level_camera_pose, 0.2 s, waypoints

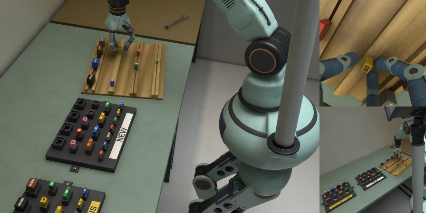R -108 818 1290, 0 100 0, -100 0 -9, 23, tips 0 -32 146, 12 6 146, -12 6 146. Base. Camera 864, 4 65 76, 100 -7 0
R473705572500600500400500491023t500500500i500500500m500500500 B500500500

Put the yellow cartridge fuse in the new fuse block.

R473705572499600500400499491018t500505500i496498500m504498500
